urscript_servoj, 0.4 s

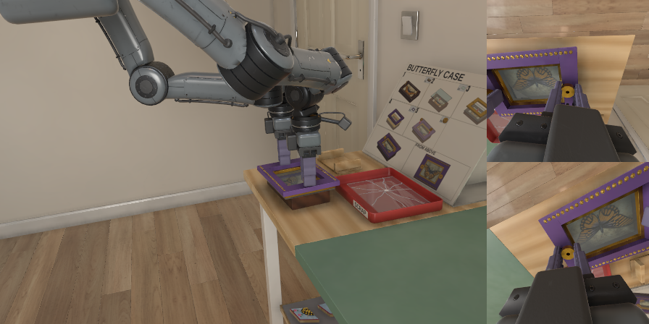R joints 42 3 -59 58 -77 -53 -42, 454 -7 70, 0 0 -100, 24 97 0, 25. L joints 12 -5 -23 77 71 -90 119, 450 148 70, 0 0 -100, 24 97 0, 25. Torso joints 649. Base. Camera 90 -893 474, 21 91 -35, 96 -26 -9
servoj([0.7271, 0.0610, -1.0322, 1.0187, -1.3450, -0.9200, -0.7274]) # right
rq_move(188) # right
servoj([0.2090, -0.0847, -0.4072, 1.3471, 1.2405, -1.5781, 2.0753]) # left
rq_move(188) # left
set_torso([0.649])
set_base([0.000, 0.000, 0.0000])

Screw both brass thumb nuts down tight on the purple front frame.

servoj([0.6371, 0.0212, -0.8411, 1.0094, -1.3496, -1.0906, -0.0735]) # right
rq_move(255) # right
servoj([0.1542, -0.0387, -0.3992, 1.4314, 0.8856, -1.6010, 1.6337]) # left
rq_move(254) # left
